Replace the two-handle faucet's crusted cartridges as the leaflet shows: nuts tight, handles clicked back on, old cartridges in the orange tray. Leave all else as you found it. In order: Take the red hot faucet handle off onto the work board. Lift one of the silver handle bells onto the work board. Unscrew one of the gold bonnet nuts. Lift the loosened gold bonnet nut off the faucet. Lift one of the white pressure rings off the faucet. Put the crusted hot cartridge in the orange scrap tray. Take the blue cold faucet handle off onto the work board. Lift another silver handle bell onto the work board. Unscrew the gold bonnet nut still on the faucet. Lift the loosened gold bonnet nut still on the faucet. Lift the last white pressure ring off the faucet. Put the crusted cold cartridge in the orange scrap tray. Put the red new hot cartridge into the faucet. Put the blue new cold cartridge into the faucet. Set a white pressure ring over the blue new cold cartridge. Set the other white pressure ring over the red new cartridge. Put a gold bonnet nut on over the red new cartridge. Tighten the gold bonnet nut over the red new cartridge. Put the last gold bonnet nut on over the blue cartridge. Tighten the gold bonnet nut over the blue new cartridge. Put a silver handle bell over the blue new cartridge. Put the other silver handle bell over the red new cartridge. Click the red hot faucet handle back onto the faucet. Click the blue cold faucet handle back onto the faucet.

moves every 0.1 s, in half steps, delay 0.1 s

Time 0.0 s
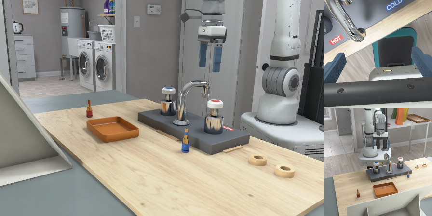C514 R536528493499600500479500598110e610443543

hold
R501488496500494500500
R500472490500488498500
R501468469500482498500
R500476440500480500460
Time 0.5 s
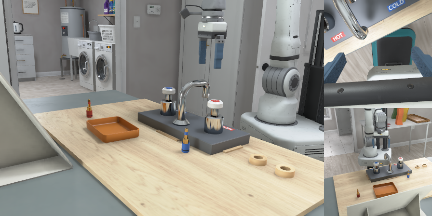C514 R536524491500600500473500596110e610443543

R499488418500480500460
R499500407500480500460
R498512405498480500468
R500522405498482500500
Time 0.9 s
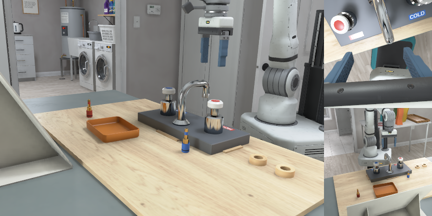C514 R536523473500600501459499591079e604444536

R500538414498482500500
R499552426500480500500
R500558449500480500500
R500554473498480500500
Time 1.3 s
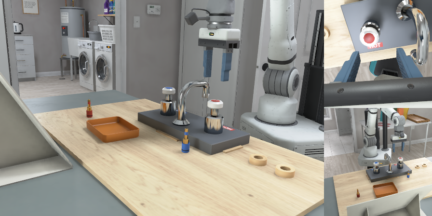C514 R535532456500600501446499584060e596447524

R500536492498486500500
R500516498
hold
hold
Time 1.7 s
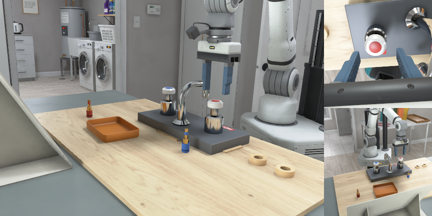C514 R535538454500600500439500579060e593449520

hold
hold
R499522496
R498544489
R498554489
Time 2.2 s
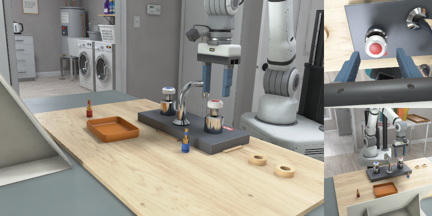C514 R535541453500600500439500580060e593449520

R501546496
R502526500
hold
R500502500
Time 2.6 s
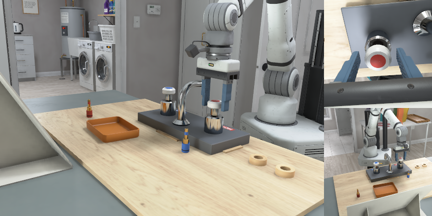C514 R535549452500600500439500580060e590451516

R500500502500500500460
R500500502500500500460
R500498500500500500460
R500498500500500500460
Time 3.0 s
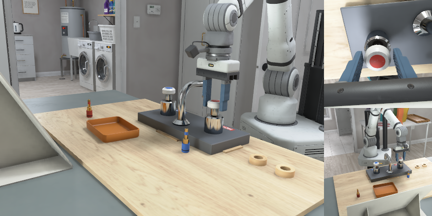C514 R535549452500600500439500579045e590451517

R500500500500500500460
R500500500500500500490
R500500500500500500490
R500500500500500500490
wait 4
R500486500
R498472500
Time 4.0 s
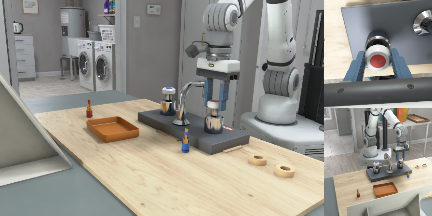C514 R535549452500600500439500579041e590451516

R499450496
R499444487
R498456465
R495480441
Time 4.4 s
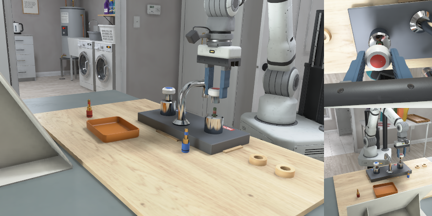C514 R535539450500600500439500580041e592450518

R490514420500500500500
R489536407
R490552405
R491560407
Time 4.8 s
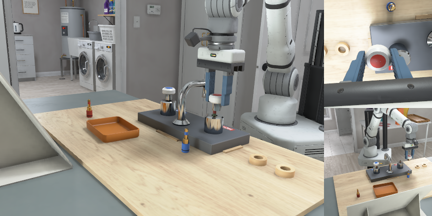C514 R533543432500600501439500580041e587456507

R492564412
R491568416
R492574428
R494574445
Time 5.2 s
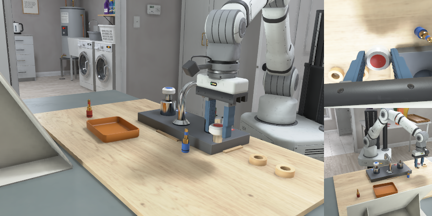C514 R531557414500600501439500580041e580468491

R497560469
R498542489
R500520500
hold
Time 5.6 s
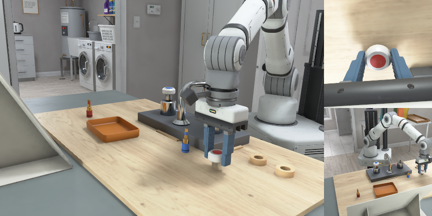C514 R531569408500600500439500580041e577476483

hold
R500500500500500500519
hold
hold
hold
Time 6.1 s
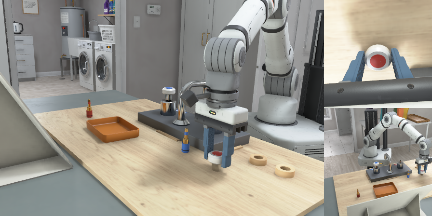C514 R531569408500600500439500580047e577476483

hold
hold
R500494500500500500508
R501474504
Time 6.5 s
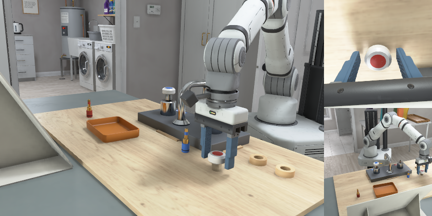C514 R531569408500600500439500580060e577476483

R502450511
R503434531
R506432555
R507444576
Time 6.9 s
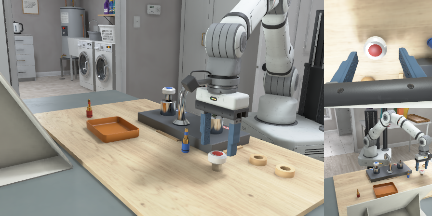C514 R531560411500600500439500580068e578472487

R508458586
R509472593
R510480595
R512490597
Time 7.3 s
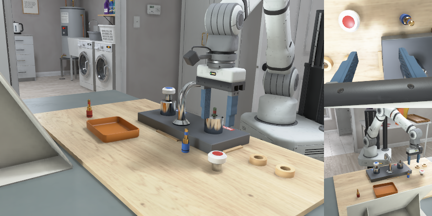C514 R533551426500600499439500580068e584460501

R509502593
R509520576
R506534555
R503544531
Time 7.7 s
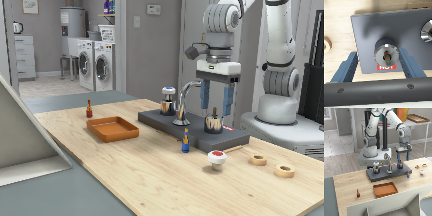C514 R535550446500600499439500579068e589452513

R501542513
R500528502
hold
hold
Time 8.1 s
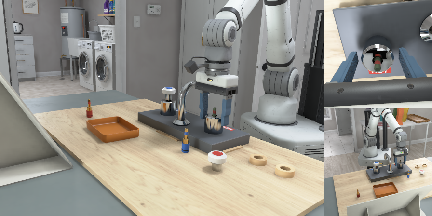C514 R535559452500600500439500579068e588453513

R502500500500500500460
R500500498500500500460
R500498500500500500460
R500500500500500500460
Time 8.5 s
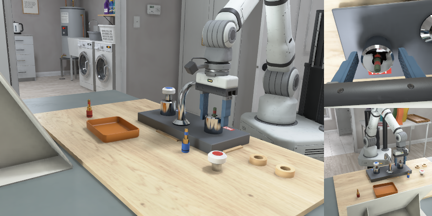C514 R535559452500600500439500579062e588453513

R500500500500500500460
R500500500500500500490
R500500500500500500490
R500500500500500500490
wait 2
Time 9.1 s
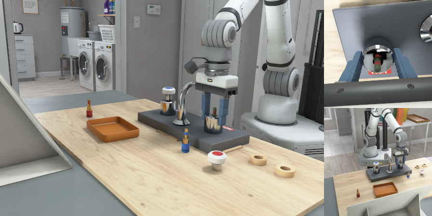C514 R535559452500600500439500579050e588453513

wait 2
R500476500
R500452500
R502434500
R502432500
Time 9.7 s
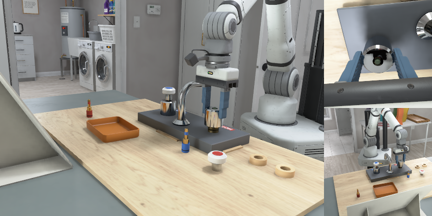C514 R535554452500600500439500579050e589452515

R500434498
R505440495
R520458486
R539480476
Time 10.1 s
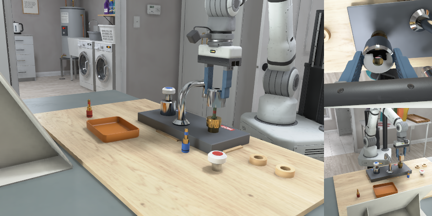C514 R536539451500600500439500580050e592450519

R558508464
R570530455
R573544452
R573552454500500500500
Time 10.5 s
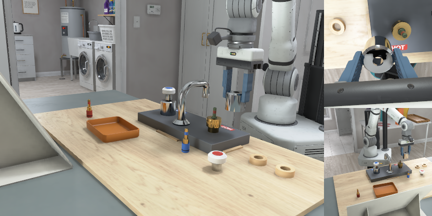C514 R549542443500600500439500579050e596449517

R568560456
R563566461
R548572470
R534570479
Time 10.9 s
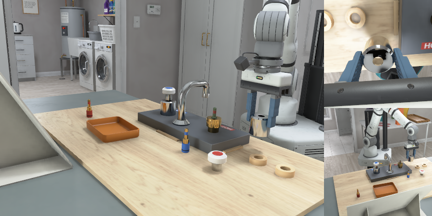C514 R563556434500600500439500579050e598452509

R517556490
R505536497
R500516502
hold
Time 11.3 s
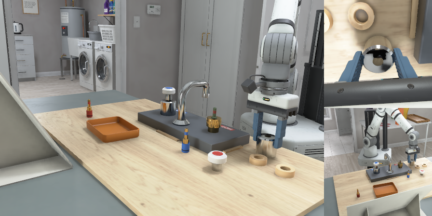C514 R566567432500600500439500579050e597455503

hold
R500502500500500500518
hold
hold
hold
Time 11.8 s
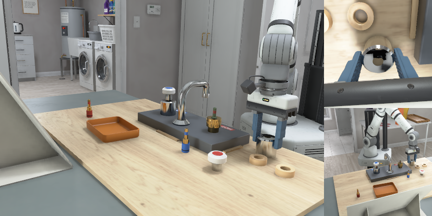C514 R566567432500600499439501580056e597455503

hold
hold
R498488501500508500500
R497466503500522500500
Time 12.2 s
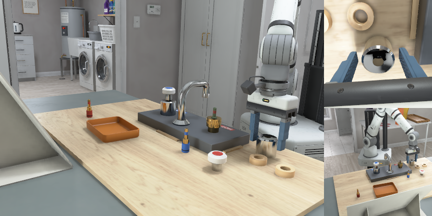C514 R566567432500600500439500580068e597455503

R490450508500534500500
R476444515500536500500
R459452527502536500488
R442462536502538500500
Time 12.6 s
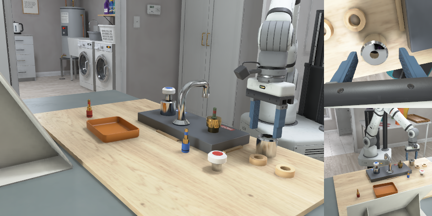C514 R564558434500600499457501590068e598453508

R435476542500538500500
R430488545500536500500
R429496547500536500500
R428504545502536500500
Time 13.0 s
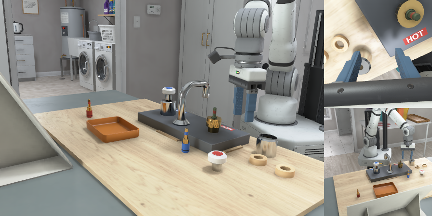C514 R550552443500600500484500599056e595451513

R437514541502536500500
R454524530501536502500
R473532518500536502500
R488536507500536500500
